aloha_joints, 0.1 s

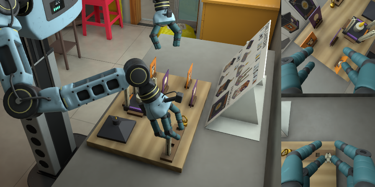R joints 30 32 -36 98 -154 78 -55, 580 -207 146, 50 0 -86, 0 -100 0, 25, tips 19 -20 131, 19 21 131, -19 12 131, -19 -12 131. L joints 8 59 -18 126 -112 73 -105, 430 202 198, 28 -41 -87, -82 -57 0, 60, tips 19 38 131, 19 -38 131, -19 -38 131, -19 38 131. Torso joints 756. Base. Camera 736 -826 798, -30 72 -62, 93 36 -3
[0.148, 1.023, -0.309, 2.198, -1.954, 1.277, -1.838, 0.54, 0.019, 0.038, 0.131, 0.019, -0.038, 0.131, -0.019, -0.038, 0.131, -0.019, 0.038, 0.131, 0.526, 0.561, -0.635, 1.705, -2.691, 1.366, -0.954, 0.22, 0.019, -0.020, 0.131, 0.019, 0.021, 0.131, -0.019, 0.012, 0.131, -0.019, -0.012, 0.131, 0.756, 0.000, 0.000, 0.000]

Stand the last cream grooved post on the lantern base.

[0.146, 1.024, -0.308, 2.198, -1.955, 1.275, -1.839, 0.54, 0.019, 0.038, 0.131, 0.019, -0.039, 0.131, -0.019, -0.039, 0.131, -0.019, 0.039, 0.131, 0.552, 0.568, -0.643, 1.786, -2.678, 1.450, -0.914, 0.22, 0.019, -0.020, 0.131, 0.019, 0.021, 0.132, -0.019, -0.002, 0.125, -0.019, 0.002, 0.125, 0.757, 0.000, 0.000, 0.000]
